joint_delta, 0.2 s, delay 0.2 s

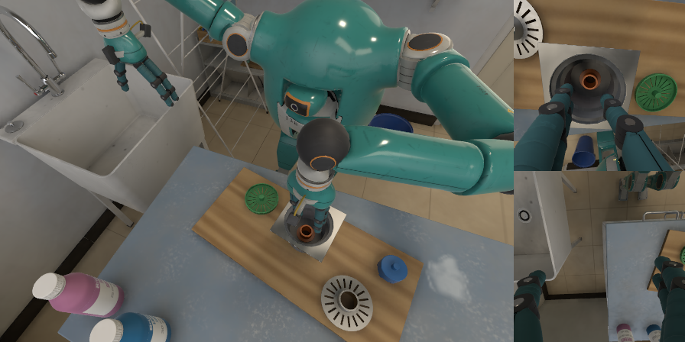R joints 25 125 15 110 -51 95 122, 352 -365 251, 0 0 -100, 0 100 0, 126, tips 0 -75 146, 12 74 147, -12 74 147. L joints 104 51 -62 101 -81 100 -26, 467 86 128, -2 -3 -100, -17 -98 3, 35, tips 0 10 155, 12 -42 157, -12 -42 157. Torso joints 438. Base. Camera 707 114 630, -50 -27 -82, -39 92 -7

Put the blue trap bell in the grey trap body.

L505500503496505505499508t500510501i500494499m500494499 B500500500
